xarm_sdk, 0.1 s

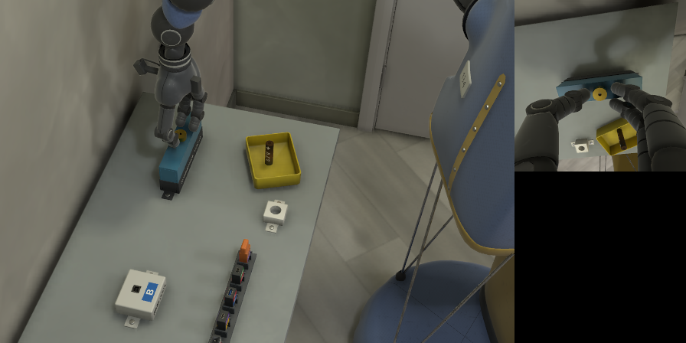R 696 -109 897, 0 0 -100, -50 -87 1, 34, tips 0 -29 176, 15 28 178, -15 28 178. Camera 674 1102 2117, -7 -66 -74, -100 9 2
arm.set_servo_cartesian([695.9, -109.2, 897.4, 179.7, 0.0, -29.9])
arm.set_gripper_position(189)
arm.move_thumb(0.0, -28.7, 176.3)
arm.move_index(15.2, 27.6, 178.3)
arm.move_middle(-15.2, 27.7, 178.3)

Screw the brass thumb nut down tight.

arm.set_servo_cartesian([695.8, -108.6, 897.5, 180.1, 0.0, -5.4])
arm.move_thumb(0.0, -29.2, 176.3)
arm.move_index(15.2, 28.1, 178.0)
arm.move_middle(-15.2, 27.8, 178.3)
